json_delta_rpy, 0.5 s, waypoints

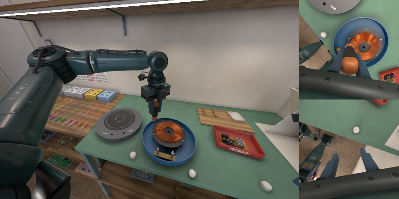R 367 -310 174, -1 -1 -100, 64 -77 0, 54. L 456 135 212, 0 1 -100, 79 -61 0, 29. Base. Camera 113 32 481, 80 30 -51, 35 -94 0

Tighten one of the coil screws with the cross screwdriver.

{"right": {"position": {"x": 0.6, "y": 0.3, "z": 0.1}}, "left": {"position": {"x": 0.0, "y": 3.2, "z": -4.1}, "rotation": {"roll": -0.6, "pitch": 0.3, "yaw": -68.4}, "grip": 0.00}, "base": {"forward": 0.1, "left": 0.0, "turn_left": 0.0}}
